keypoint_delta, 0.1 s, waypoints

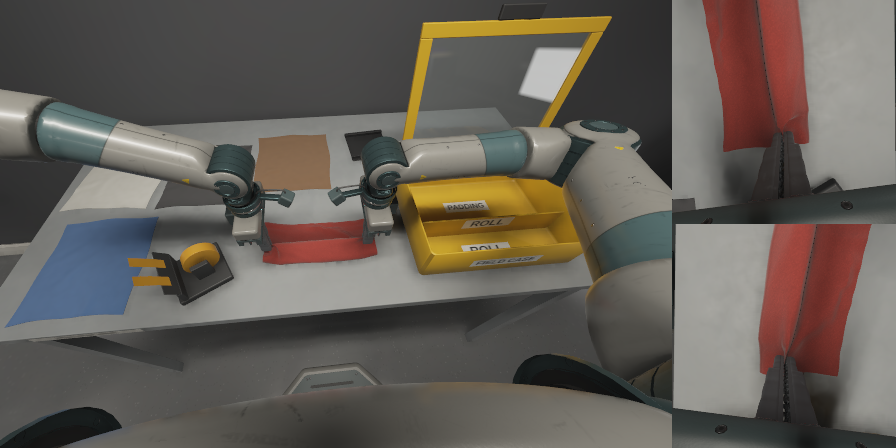R 81 562 356, -1 100 5, -10 -5 99, 3. L -175 562 335, 0 100 5, 10 5 -99, 2. Base. Head -6 54. Camera 1457, 0 82 58, 100 0 0

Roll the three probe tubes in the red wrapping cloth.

R500490494500500513500500503 L501490494498500513498500503 B500500500
